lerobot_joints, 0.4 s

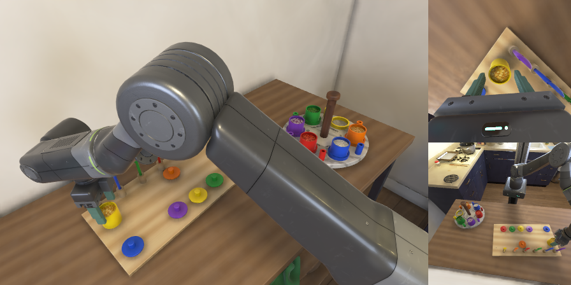R joints -37 62 50 0 68 159, 635 356 70, 0 -1 -100, 85 -53 0, 65. Torso joints 503. Base. Camera 99 313 631, 68 -36 -64, -52 -85 -7
{"j1.pos": -37.3, "j2.pos": 62.4, "j3.pos": 49.6, "j4.pos": -0.1, "j5.pos": 68.2, "j6.pos": 159.4, "grip.pos": 59, "t1.pos": 503.2, "forward.pos": 0.0, "left.pos": 0.0, "turn_left.pos": 0.0}

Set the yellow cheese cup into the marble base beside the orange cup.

{"j1.pos": -37.3, "j2.pos": 63.8, "j3.pos": 50.4, "j4.pos": -0.2, "j5.pos": 65.8, "j6.pos": 159.5, "grip.pos": 53, "t1.pos": 503.3, "forward.pos": -0.1, "left.pos": 0.0, "turn_left.pos": 0.0}
